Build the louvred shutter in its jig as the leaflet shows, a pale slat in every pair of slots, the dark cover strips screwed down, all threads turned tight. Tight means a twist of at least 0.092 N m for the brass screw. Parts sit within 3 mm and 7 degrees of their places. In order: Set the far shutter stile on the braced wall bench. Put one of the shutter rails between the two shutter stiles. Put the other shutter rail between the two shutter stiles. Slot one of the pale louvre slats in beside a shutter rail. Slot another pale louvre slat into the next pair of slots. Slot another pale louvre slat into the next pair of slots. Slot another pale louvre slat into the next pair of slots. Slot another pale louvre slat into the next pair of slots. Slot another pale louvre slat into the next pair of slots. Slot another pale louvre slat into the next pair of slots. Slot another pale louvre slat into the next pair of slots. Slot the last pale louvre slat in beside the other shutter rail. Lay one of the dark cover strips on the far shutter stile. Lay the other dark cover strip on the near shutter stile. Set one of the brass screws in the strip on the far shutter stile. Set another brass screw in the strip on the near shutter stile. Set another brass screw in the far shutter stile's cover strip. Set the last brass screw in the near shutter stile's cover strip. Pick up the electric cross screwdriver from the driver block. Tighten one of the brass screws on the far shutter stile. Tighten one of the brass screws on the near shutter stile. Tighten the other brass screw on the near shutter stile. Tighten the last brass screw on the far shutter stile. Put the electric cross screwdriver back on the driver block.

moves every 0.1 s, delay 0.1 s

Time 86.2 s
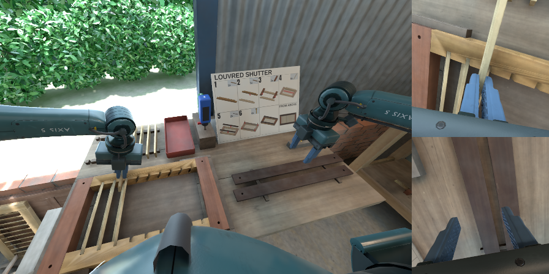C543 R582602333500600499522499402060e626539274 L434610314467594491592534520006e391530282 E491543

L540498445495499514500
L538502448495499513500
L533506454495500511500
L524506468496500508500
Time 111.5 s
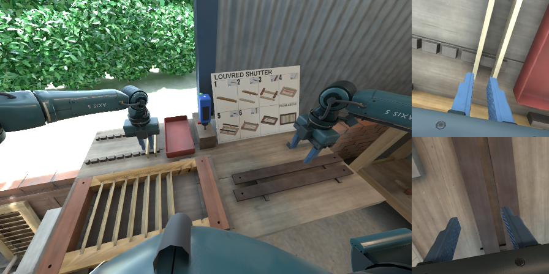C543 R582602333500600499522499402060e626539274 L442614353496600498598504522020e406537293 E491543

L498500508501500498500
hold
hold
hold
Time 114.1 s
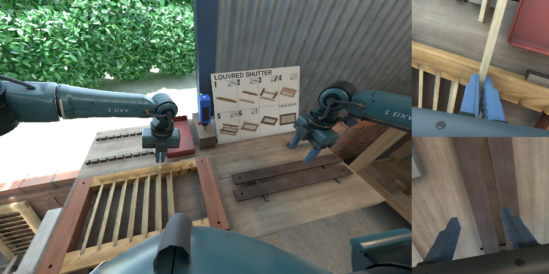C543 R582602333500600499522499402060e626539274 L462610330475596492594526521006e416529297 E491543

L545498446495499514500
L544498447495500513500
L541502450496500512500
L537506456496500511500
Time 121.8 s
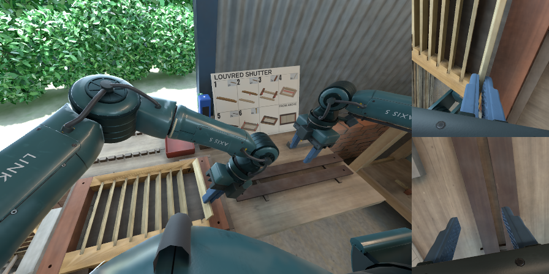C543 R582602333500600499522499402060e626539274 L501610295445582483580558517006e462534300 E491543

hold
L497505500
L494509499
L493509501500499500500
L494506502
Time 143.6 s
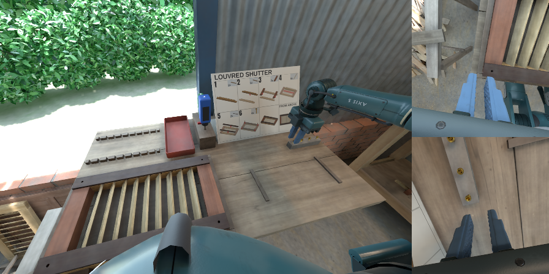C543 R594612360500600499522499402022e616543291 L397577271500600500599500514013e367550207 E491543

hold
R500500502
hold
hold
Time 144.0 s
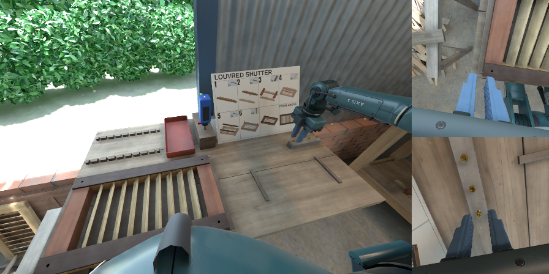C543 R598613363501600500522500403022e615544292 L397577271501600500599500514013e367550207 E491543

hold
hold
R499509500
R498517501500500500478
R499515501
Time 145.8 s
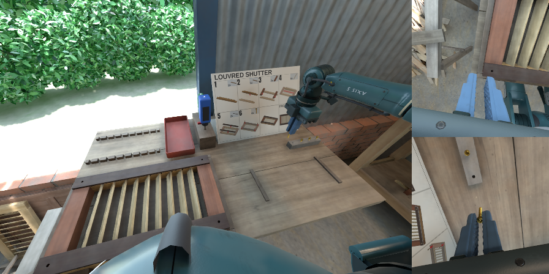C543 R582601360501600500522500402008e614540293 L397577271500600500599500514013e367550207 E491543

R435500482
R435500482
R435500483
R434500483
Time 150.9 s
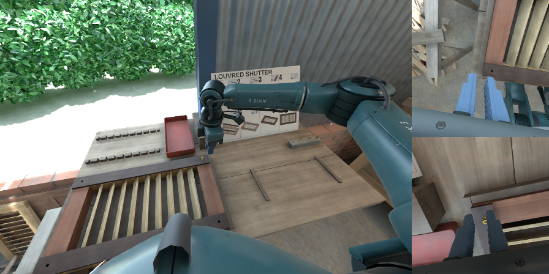C543 R510604341498600502522503403018e584541314 L397577271501600500599499514013e367549207 E491543

R564501517e545498479
R565502517499500499500e541500477
R565501518e536500477 L500500500
R565501518e532500477
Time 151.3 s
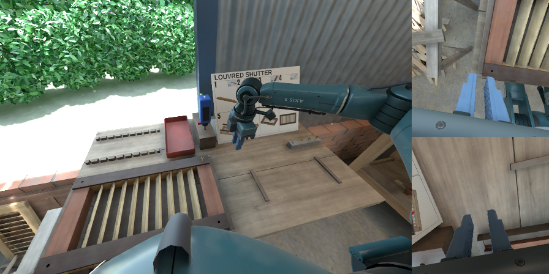C543 R533605347498600502522502403022e597541307 L397577271501600500599500514013e367550207 E491543

R564501517e529501477
R564502517500500499500e524501479
R565502517e519500481
R565501517499500499500
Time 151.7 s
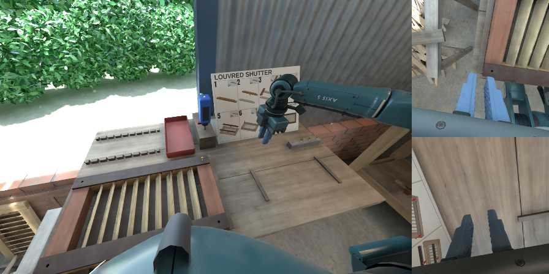C543 R560605354499600502523502403022e610541298 L397577271501600500599500514013e367550207 E491543

R564501517
R564503517500500499500
R562511516
R556521515500500499500
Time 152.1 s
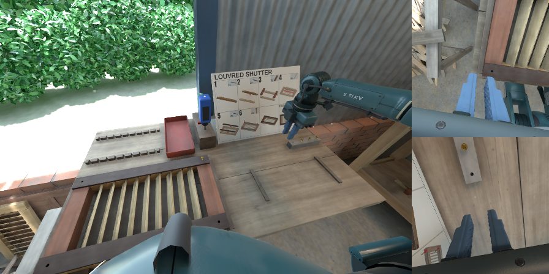C543 R587606361499600501523501403022e615541292 L397577271501600500599500514013e367550207 E491543

R543523511
R526513507500500499500
R511503504
hold
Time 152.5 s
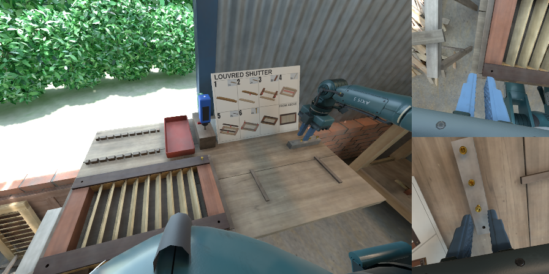C543 R606613365500600500522500403022e614544292 L397577271500600500599500514013e367550207 E491543

hold
hold
R500500500
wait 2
R500510500
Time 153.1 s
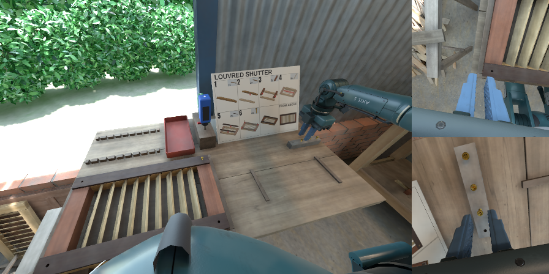C543 R607613366501600500522500403022e614544292 L397577271500600500599500514013e367550207 E491543

R501518501500500499478
R500515500
R500505500
hold
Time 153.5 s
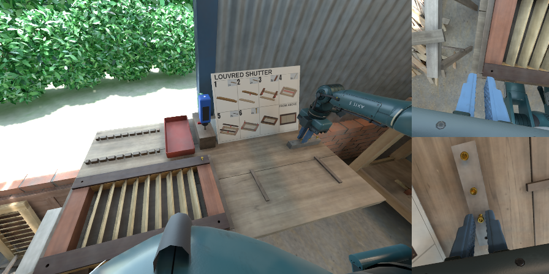C543 R607618366502600500523500403012e614546293 L397577271500600500599500514013e367550207 E491543

hold
hold
hold
R500497500
R500494500
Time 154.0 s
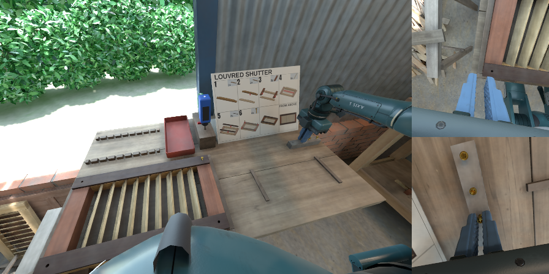C543 R607617366502600500523500403008e614546293 L397577271500600500599500514013e367550207 E491543

R500485500
R498475498
R489464490
R478460481e512483485 Le500501500
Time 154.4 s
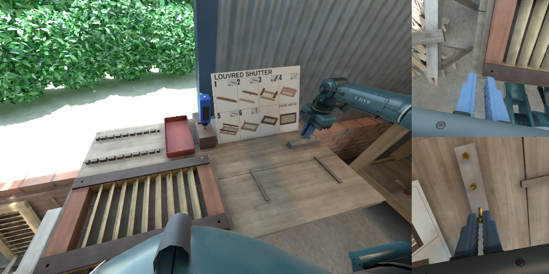C543 R606610365502600500522500403008e615544292 L397577271500600500599500514013e367550207 E491543

R464472469
R453489460
R447500455
R445501453
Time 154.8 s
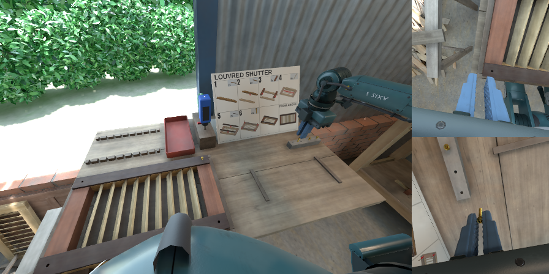C543 R590600352502600501522501403008e620540285 L397577271500600500599500514013e367550207 E491543

R445501452
R445500452
R444501452499500501500e495498507
R444501453e490495514
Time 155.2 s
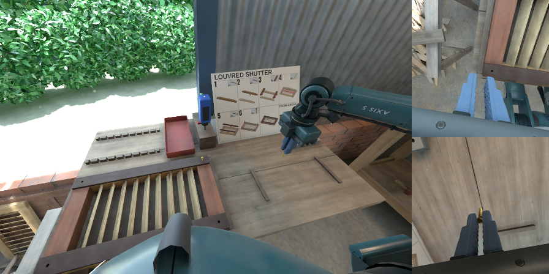C543 R567600333502600501522501403008e622540282 L397577271500600500599500514013e367550207 E491543

R443501453e486498521
R444501452e480501527
R443501452499500501500e473499533
R444501452
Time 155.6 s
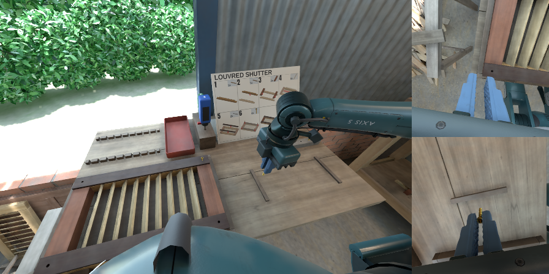C543 R545601314501600501522500403008e616540290 L397577271500600500599500514013e367550207 E491543

R443501452
R444502452
R447511454499500501500
R453519460
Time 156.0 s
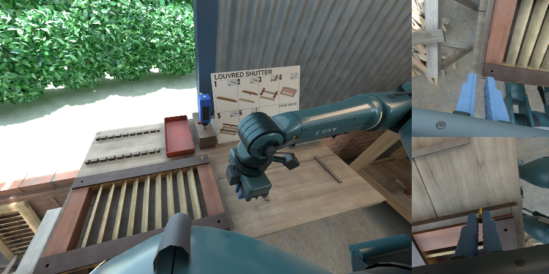C543 R522601295501600501522500403008e597539307 L397577271500600500599500514013e367550208 E491543

R467516471e452511519
R481507483499500501500e472504509
R492502493
hold
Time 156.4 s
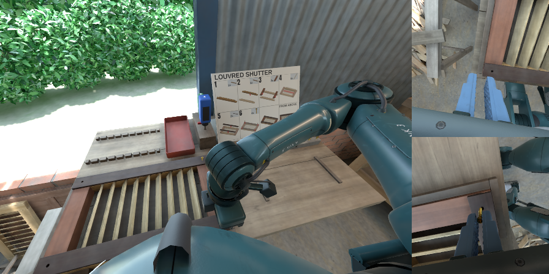C543 R510606284500600500522500403008e577543316 L397577271500600500599500514013e367550208 E491543

hold
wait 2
R500501500502500499500
R500502500
R500504499
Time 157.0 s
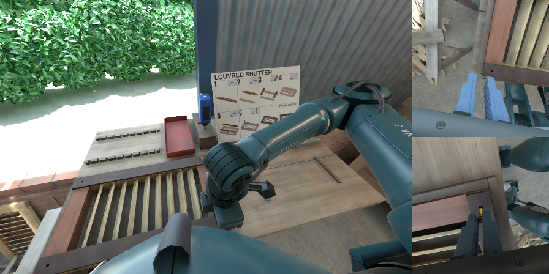C543 R510606284500600500522500402008e576543317 L397577271500600500599500514013e367550207 E491543

R500505499
R500505500
R500504500
R501505501
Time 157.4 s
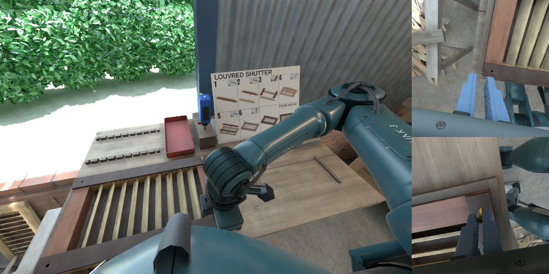C543 R510608284501600501522501403008e575544317 L397577271500600500599500514013e367550207 E491543

R501505501
R501505501
R500506500
R500506500
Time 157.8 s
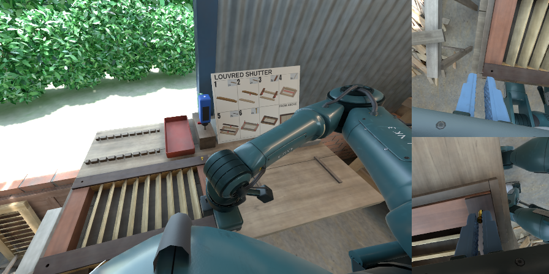C543 R510610284501600501522501403008e576545317 L397577271500600500599500514013e367550207 E491543

R500506500
R500506500
R500505499
hold
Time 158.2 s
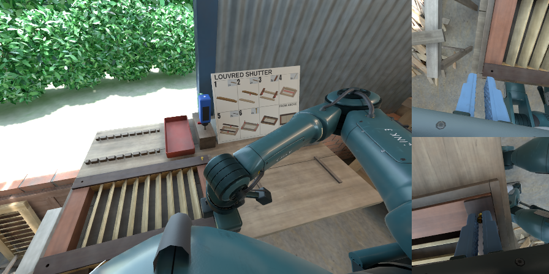C543 R510613284501600501522501403008e576547316 L397577271500600500599500514013e367550207 E491543

hold
R500500501500500500510
hold
hold
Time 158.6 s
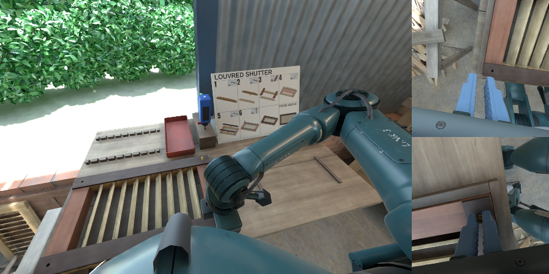C543 R510613284501600501522501403011e576547316 L397577271500600500599500514013e367550207 E491543

hold
R500498500
R500490499
R501481500
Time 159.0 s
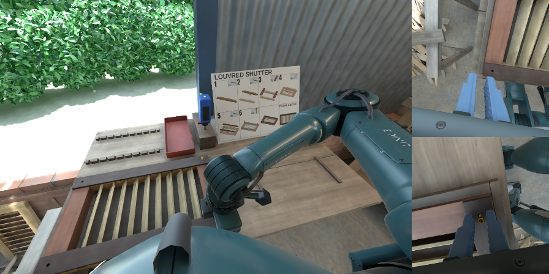C543 R510613284501600501522501403018e576547316 L397577271500600500599500514013e367550207 E491543

R507476505
R516478513
R531487525
R544496535500500500504
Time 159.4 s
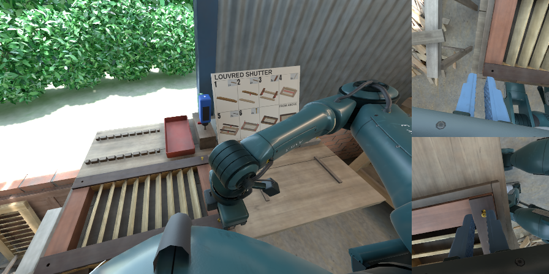C543 R513604287501600501522501403018e581542315 L397577271501600500599500514013e368550207 E491543

R552501541e565496462
R555502544e559496456
R556501545e551497455
R556501544500500499500e539501459
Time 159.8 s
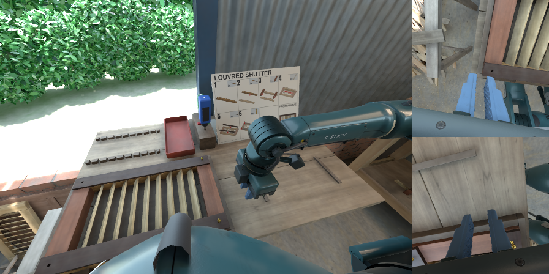C543 R533604302500600501522501403022e607540300 L397577271501600500599500514013e367550207 E491543

R555500544e530499464
R555501544
R555501545
R555501544
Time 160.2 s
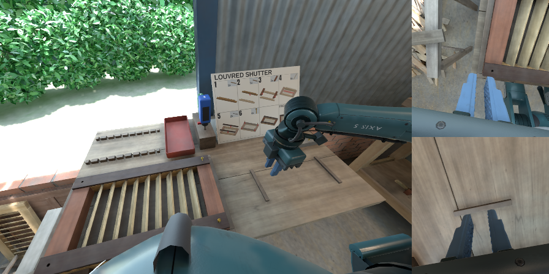C543 R556604320500600501522501402022e621540284 L397577271501600500599500514013e367550207 E491543

R555501544
R555501545500499499500
R554502545
R554502545
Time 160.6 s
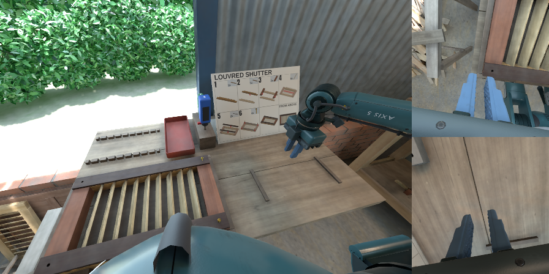C543 R579605338501600501522500403022e624541279 L397577271501600500599500514013e367550207 E491543

R554502544500500500500e491498515 Le500500501
R553504544
R549514543
R542525537
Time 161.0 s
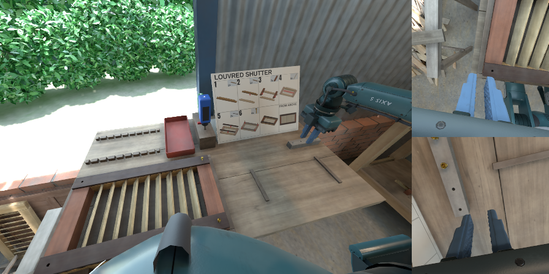C543 R603606356500600500523500403022e620541285 L397577271500600500599500514013e367550207 E491543

R529520526
R516509515
R505501507
hold
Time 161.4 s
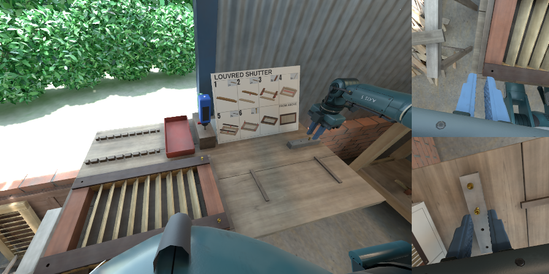C543 R616613367501600500523500403022e613544294 L397577271500600500599500514013e367550207 E491543

hold
hold
hold
R500510501
